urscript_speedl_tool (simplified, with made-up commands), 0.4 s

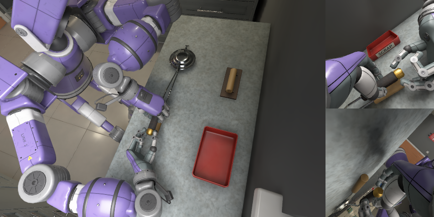R -135 568 194, 33 0 94, -86 41 30, 28, tips 15 25 124, 23 68 125, 6 69 126, -10 40 66. L -114 562 247, 0 100 0, -94 0 33, 19, tips 15 -28 124, 20 -62 125, 4 -62 125, -12 -62 121. Base. Camera 633, -14 89 44, 99 16 0

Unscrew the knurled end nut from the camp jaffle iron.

right: speedl(in_tool([0.000, 0.000, 0.000, 0.00, 0.00, 0.02]), a=5)
right: rq_move(200)
right: set_thumb([0.000, 0.011, 0.000])
right: set_index([0.000, -0.010, 0.000])
right: set_middle([-0.001, -0.014, 0.001])
right: set_ring([0.000, 0.000, 0.000])
left: speedl(in_tool([0.000, 0.000, 0.000, 0.00, 0.00, 0.00]), a=5)
left: rq_move(245)
left: set_thumb([0.000, 0.000, 0.000])
left: set_index([0.000, 0.000, 0.000])
left: set_middle([0.000, 0.000, 0.000])
left: set_ring([0.000, 0.000, 0.000])
set_base([0.000, 0.000, 0.000])
